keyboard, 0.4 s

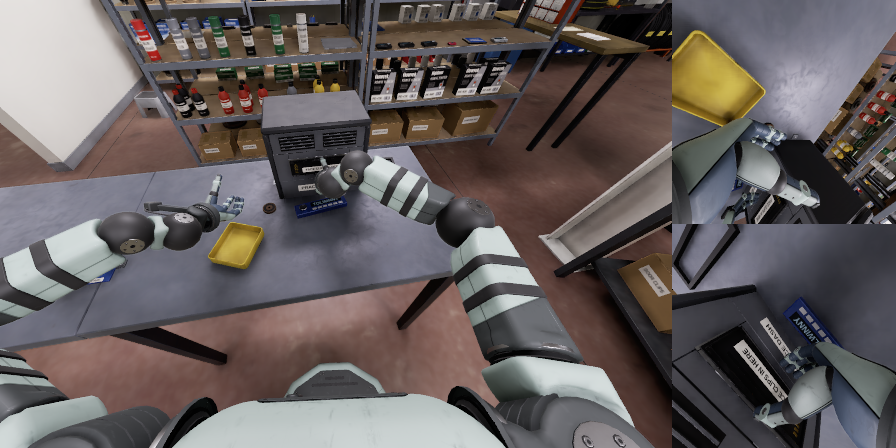R -40 443 552, -27 2 96, 1 100 -2, 60, tips 13 3 105, 18 76 106, 4 75 105, -11 76 102. L -288 412 434, 8 -14 99, -2 -99 -14, 75, tips 12 5 105, 17 -82 106, 3 -84 105, -10 -84 103. Base. Camera 571, 0 79 61, 100 0 0

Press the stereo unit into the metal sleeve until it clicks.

R> a2 r2 w11 k1 L> x1
